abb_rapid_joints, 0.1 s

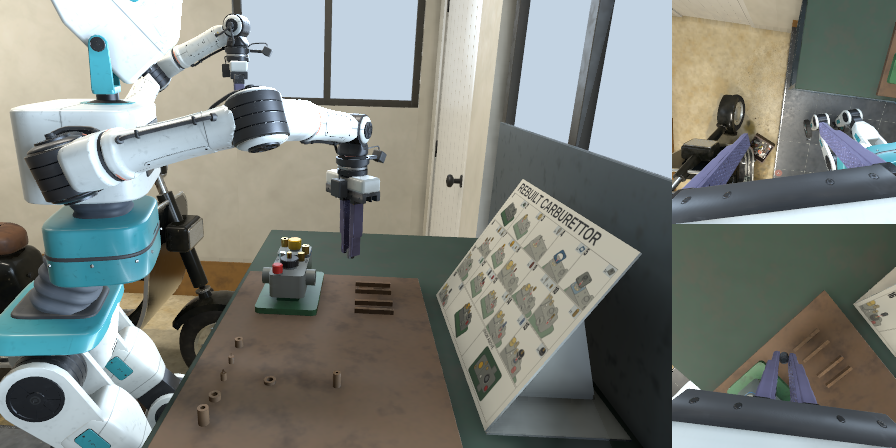R joints 107 16 -110 71 -69 81 26, 551 -94 91, 1 0 -100, 40 -92 0, 16. L joints 169 66 -136 98 -59 115 -153, 337 414 318, 0 0 -100, 0 -100 0, 128. Torso joints 299. Base. Camera 293 -1062 455, 21 93 -29, 98 -22 2
T_ROB_R: MoveAbsJ [107.3,16.2,-110.4,70.6,-69.4,81.1,26.3], vmax, fine, tool0;
T_ROB_R: g_MoveTo 16.4;
T_ROB_L: MoveAbsJ [169.3,65.6,-136.2,97.6,-58.9,115.3,-153.4], vmax, fine, tool0;
T_ROB_L: g_MoveTo 128.0;
Set_torso [299.1];
Set_base [0.0,0.0,0.0];

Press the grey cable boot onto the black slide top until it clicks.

T_ROB_R: MoveAbsJ [112.6,22.7,-110.5,81.6,-67.5,82.6,30.6], vmax, fine, tool0;
T_ROB_R: g_MoveTo 11.5;
